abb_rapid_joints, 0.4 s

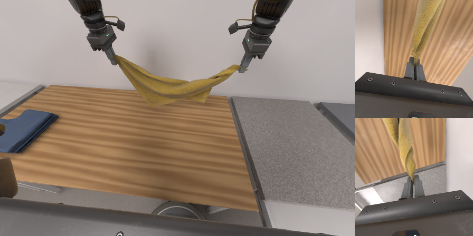R joints 134 12 -134 71 -69 44 -123, 630 -218 510, 14 0 -99, 99 -4 14, 6. L joints 133 18 -144 61 -70 48 -146, 651 340 510, 14 0 -99, -99 4 -14, 3. Torso joints 715. Base. Head 5 48. Camera 129 7 737, 67 6 -74, 9 -100 0
T_ROB_R: MoveAbsJ [134.4,11.6,-133.6,71.3,-68.6,44.4,-123.3], vmax, fine, tool0;
T_ROB_R: g_MoveTo 6.1;
T_ROB_L: MoveAbsJ [133.2,17.8,-143.9,61.4,-69.5,48.4,-146.1], vmax, fine, tool0;
T_ROB_L: g_MoveTo 2.9;
Set_torso [715.1];
Set_base [0.0,0.0,0.0];
Set_head [5.1,48.0];

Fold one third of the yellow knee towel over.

T_ROB_R: MoveAbsJ [134.2,12.1,-133.3,72.1,-68.4,43.6,-122.9], vmax, fine, tool0;
T_ROB_R: g_MoveTo 6.9;
T_ROB_L: MoveAbsJ [133.0,18.2,-143.2,62.1,-69.3,47.5,-145.5], vmax, fine, tool0;
T_ROB_L: g_MoveTo 0.0;
Set_base [0.2,0.0,0.0];
Set_head [5.2,48.0];
